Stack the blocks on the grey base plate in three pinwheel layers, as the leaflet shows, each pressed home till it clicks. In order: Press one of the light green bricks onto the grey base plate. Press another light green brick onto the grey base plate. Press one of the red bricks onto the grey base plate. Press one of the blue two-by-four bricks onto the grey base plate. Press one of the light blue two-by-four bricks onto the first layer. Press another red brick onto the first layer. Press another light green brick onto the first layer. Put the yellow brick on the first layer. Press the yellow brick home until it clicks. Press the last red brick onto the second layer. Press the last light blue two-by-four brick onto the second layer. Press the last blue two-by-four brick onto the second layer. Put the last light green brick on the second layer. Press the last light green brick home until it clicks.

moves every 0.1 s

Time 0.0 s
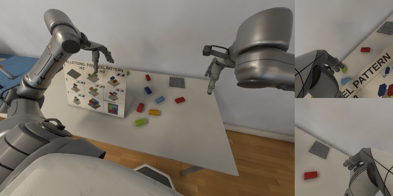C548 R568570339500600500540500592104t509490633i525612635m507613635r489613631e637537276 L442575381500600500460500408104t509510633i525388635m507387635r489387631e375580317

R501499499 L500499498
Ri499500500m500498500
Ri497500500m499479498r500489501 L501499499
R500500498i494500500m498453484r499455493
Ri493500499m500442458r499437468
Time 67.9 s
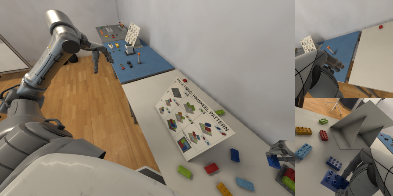C548 R660640280500600500412500547013t515531634i517571635m507548568r489547560e654549201 L441575381500600500460500408104t509510633i525388635m507387635r489387631e375580317

R544500462500519500500t506539483
R544499463500518499500t506539483e496487486
R543501463500518499500t506539483
R542503464500518499500t506539483
R537513466500517500500t506539483
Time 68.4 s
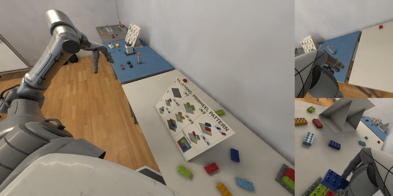C548 R682641261500600500432500573013t515531634i517571635m507548568r489547560e652544193 L441575381500600500460500408104t509510633i525388635m507387635r489387631e375580317

R531524471500515500500t506539483
R520528480499511499500t506539483
R510522489499506499500t506539483
R503512496500502499500t506539483
Rt506539483
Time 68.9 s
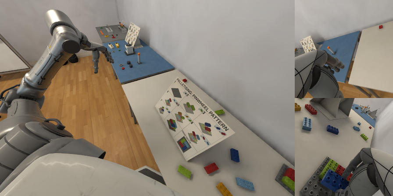C548 R692652252500600500445500584013t515531634i517571635m507548568r489547560e652551193 L441575381500600500460500408104t509510633i525388635m507387635r489387631e375580317

Rt506539483
Rt506539483
R499499500t506539483
R498500496500501500500t506539483
R496501490499503500500t506539483
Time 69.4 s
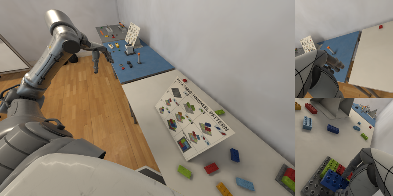C548 R692653251500600500446500584013t515531634i517571635m507548568r489547560e652551192 L441575381500600500460500408104t509510633i525388635m507387635r489387631e375580317

R495502489499503500500t506539483
R496503493t506539483
R498505498t506539483
R500508500t506539483
R500509501t506539483
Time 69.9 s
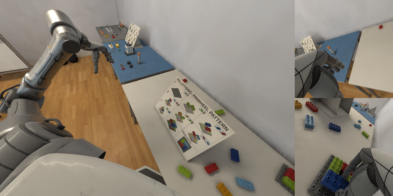C548 R691656249500600499448501585013t515531634i517571635m507548568r489547560e652551191 L441575381500600500460500408104t509510633i525388635m507387635r489387631e375580317

R500508502t506539483
R499506502t506539483
R499504501t506539483
R499502500t506539483
R500501500t506539483
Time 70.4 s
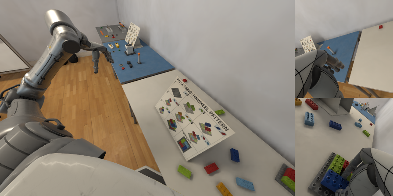C548 R691659250500600499448501585013t515531634i517571635m507548568r489547560e652554192 L441575381500600500460500408104t509510633i525388635m507387635r489387631e375580317

R499502500t506539483
R499503499t506539483
R498506499t506539483
R497509498t506539483
R496512497t506539484i506464484e501504505
